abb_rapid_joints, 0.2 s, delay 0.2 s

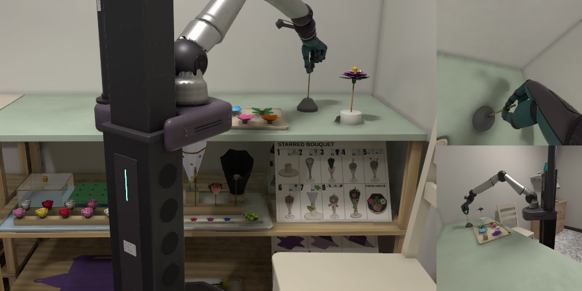R joints 1 50 3 61 -5 30 2, 775 19 939, 2 -2 -100, 100 2 2, 2, tips 16 35 124, 16 59 125, 6 45 63, -10 43 56, -22 42 51. Torso joints 636. Base. Camera -875 -860 1243, 74 59 -31, 63 -78 1
MoveAbsJ [1.1,50.5,3.0,61.1,-4.7,30.4,1.9], vmax, fine, tool0;
g_MoveTo 1.7;
Set_thumb [15.8,35.1,124.4];
Set_index [15.7,58.5,125.3];
Set_middle [6.4,45.0,63.1];
Set_ring [-10.5,42.6,55.9];
Set_little [-22.1,42.1,51.0];
Set_torso [635.6];
Set_base [0.0,0.0,0.0];

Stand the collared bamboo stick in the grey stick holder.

MoveAbsJ [1.1,50.6,3.0,61.2,-4.7,30.2,1.9], vmax, fine, tool0;
g_MoveTo 2.9;
Set_thumb [15.4,32.9,124.3];
Set_index [15.2,60.7,125.4];
Set_middle [6.3,45.1,63.0];
Set_ring [-10.6,42.8,55.6];
Set_little [-21.7,42.1,51.1];
Set_base [0.2,0.0,0.0];
